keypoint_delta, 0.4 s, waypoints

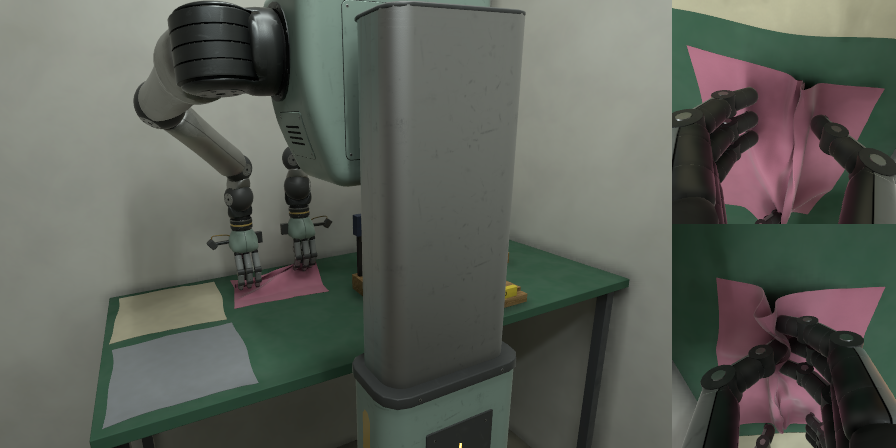R -114 438 1178, 1 100 -2, 41 -2 -91, 0, tips 0 -6 143, 23 1 144, 0 10 147, -23 -1 144. L -267 451 1111, 0 100 -1, -40 1 91, 48, tips 0 34 145, 23 -32 146, 0 -32 146, -23 -32 147. Base. Camera 490, -1 26 97, 100 3 0

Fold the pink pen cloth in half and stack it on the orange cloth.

R500500500t500508496i500500500m500489496r500499500 L501508502499500504502500496t500501500i500499501m500500500r500500500 B500500500
